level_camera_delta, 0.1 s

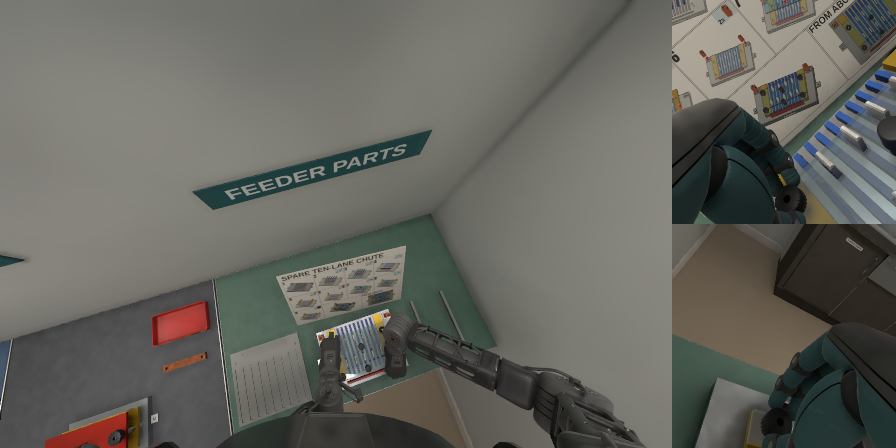R 199 932 -144, 0 100 0, 4 0 -100, 20, tips 15 29 124, 24 64 125, 6 64 124, -10 40 65. L -6 932 -106, 0 100 1, 4 1 -100, 20, tips 15 -28 124, 24 -62 125, 7 -63 125, -10 -40 66. Base. Head 0 69. Camera 992, 0 93 36, 100 0 0

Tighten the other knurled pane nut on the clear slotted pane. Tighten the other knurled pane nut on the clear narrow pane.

R500500499500505500483t501512496i499496498m500496498r500500498 L500500500500505500482t502487497i499508498m499507498r500500498 B500500500 E500499
